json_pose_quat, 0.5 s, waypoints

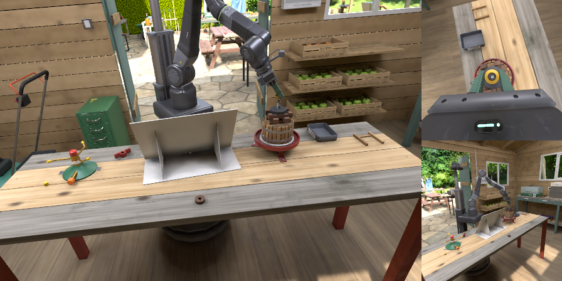R 555 232 275, 31 44 -84, 82 -57 -1, 32. Base. Camera 1309 -538 663, -76 42 -50, 52 85 -7
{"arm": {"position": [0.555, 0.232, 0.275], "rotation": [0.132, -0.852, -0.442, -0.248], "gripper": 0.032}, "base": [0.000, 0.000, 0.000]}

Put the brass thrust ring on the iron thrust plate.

{"arm": {"position": [0.555, 0.231, 0.239], "rotation": [0.131, -0.850, -0.443, -0.252], "gripper": 0.022}}
